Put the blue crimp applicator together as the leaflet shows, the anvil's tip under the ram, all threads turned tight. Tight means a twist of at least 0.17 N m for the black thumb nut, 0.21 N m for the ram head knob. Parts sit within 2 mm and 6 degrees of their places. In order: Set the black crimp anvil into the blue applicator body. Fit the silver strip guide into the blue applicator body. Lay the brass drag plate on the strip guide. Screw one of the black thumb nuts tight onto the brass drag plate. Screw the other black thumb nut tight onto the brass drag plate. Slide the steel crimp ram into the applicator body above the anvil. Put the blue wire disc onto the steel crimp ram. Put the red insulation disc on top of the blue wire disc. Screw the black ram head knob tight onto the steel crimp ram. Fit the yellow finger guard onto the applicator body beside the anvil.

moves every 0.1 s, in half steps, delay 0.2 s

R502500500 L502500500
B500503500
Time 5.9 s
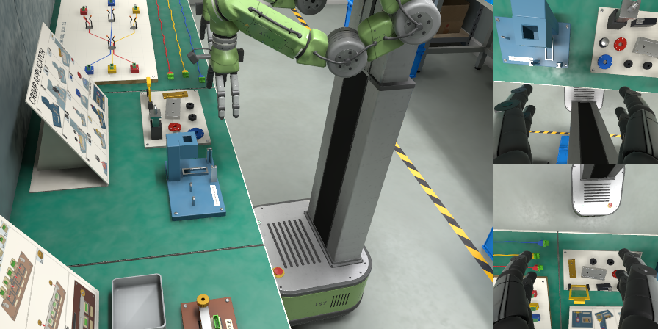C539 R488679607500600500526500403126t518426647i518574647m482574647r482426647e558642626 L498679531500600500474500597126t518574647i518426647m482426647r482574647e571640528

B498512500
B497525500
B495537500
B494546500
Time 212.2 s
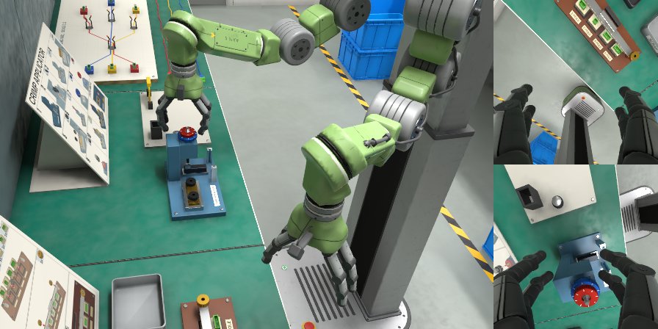C539 R474692517500600500600500497078t519449647i518543646m482543646r482457646e541647552 L540677389500600500418500557126t518574647i518426647m482426647r482574647e582636450

R487538557500458502500t500509500i500494500m500494500r500510500
R487536555500462502500t500511500i500495500m500495500r500505500
R488532551500468500500t500512500i500496500m500496500r500504500
R490528543500472500500t500505500i500499500m500499500r500501500
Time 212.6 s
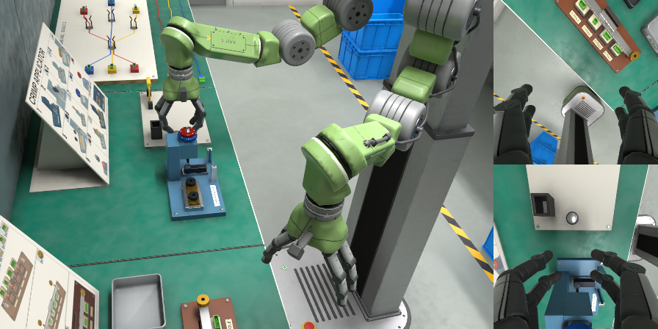C539 R471701529500600500596500527055t519460647i518530647m482530647r482470647e542649557 L540677389500600500418500557126t518574647i518426647m482426647r482574647e582636450

R493524535500478502500t500507498i500487497m500487497r500513497
R494524529502484502500t500503500i500499500m500499500r500501500
R496520522500488500500t500506499i500494499m500494499r500506499
R497516514500492500500t500502500i500505501m500505501r500495501
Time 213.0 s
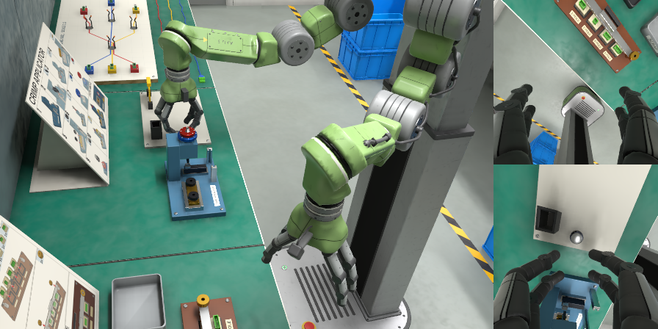C539 R469707538501600500588500547041t519470647i518526646m482526646r482475646e543651560 L540677389500600500418500557126t518574647i518426647m482426647r482574647e582636450

R500512508t500501501
R501506504500498502500t500499501
hold
R502498500
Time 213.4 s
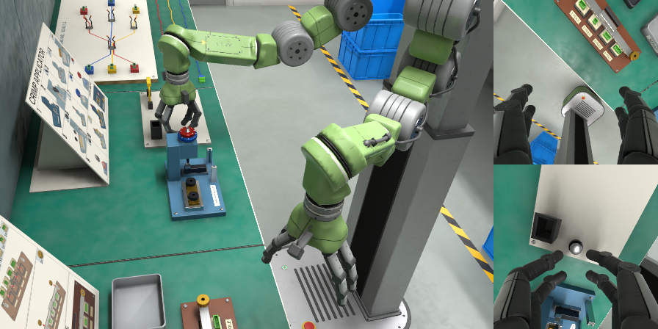C539 R468711541501600500585500552035t519474646i518525646m482525646r482476646e542652560 L540677389500600500418500557126t518574647i518426647m482426647r482574647e582636450

hold
R502504500
R502512500
R504524501
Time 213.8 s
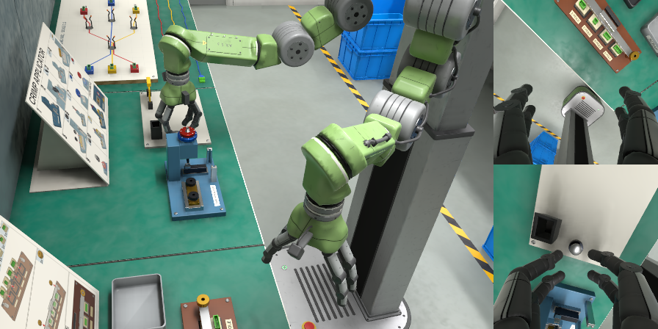C539 R468711541500600500585500553037t519473647i518526646m482526646r482474646e543652561 L540677389500600500418500557126t518574647i518426647m482426647r482574647e582636450

R504534501
R502536500
R502530500
R502518500
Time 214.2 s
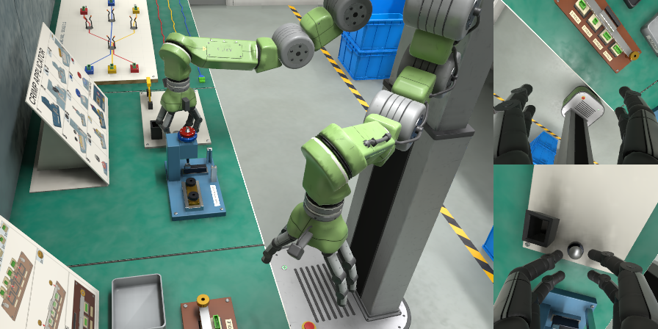C539 R469717541500600500585500553037t519473647i518526646m482526646r482474646e543653561 L540677389500600500418500557126t518574647i518426647m482426647r482574647e582636450

hold
R502500502
hold
hold
Rt500506499i500495500m500495500r500505500
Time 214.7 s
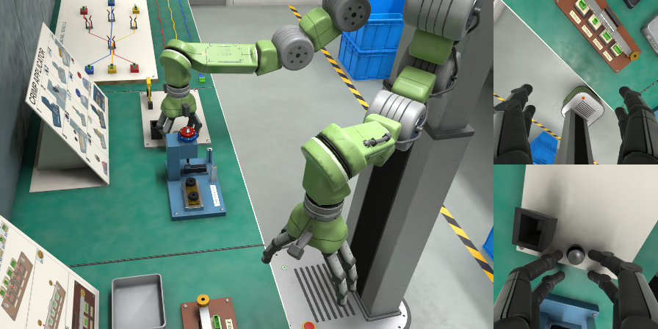C539 R468720541500600500585500553037t519473647i518526646m482526646r482474646e543655561 L540677389500600500418500557126t518574647i518426647m482426647r482574647e582636450

Rt500512499i500490500m500490500r500510500
Rt500511500i500489500m500489500r500511500
Rt500503499i500495499m500495499r500505499
Rt500511495i500482492m500484493r500516493
Rt500521489i500468483m500473485r500527485
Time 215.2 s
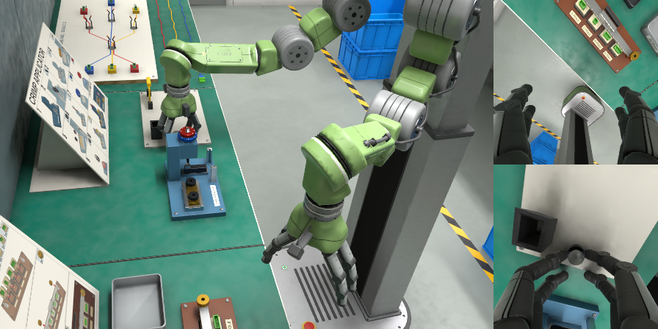C539 R468720541500600500585500553024t519481647i518521647m482519646r482482646e543655561 L540677389500600500418500557126t518574647i518426647m482426647r482574647e582636450

Rt500525487i500465481m500471483r500529483
Rt500525487m500480488r500520488
Rt500528486i500463480m500478487r500522487
Rt500527487m500478488
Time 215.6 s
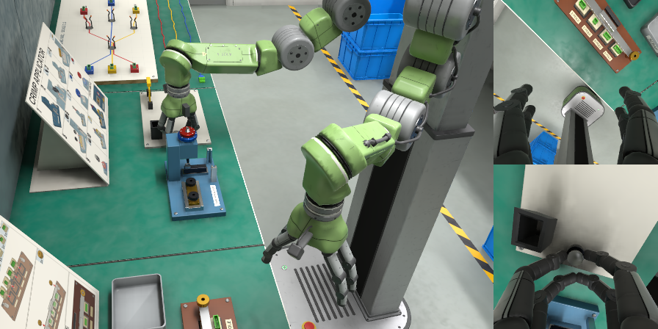C539 R469721541500600500585500553021t519482646i518519645m482506640r482495640e543655561 L540677389500600500418500557126t518574647i518426647m482426647r482574647e582636450

R502490500500498500500
R502472498500494500500
R506450489500480500500
R512432472500456500500
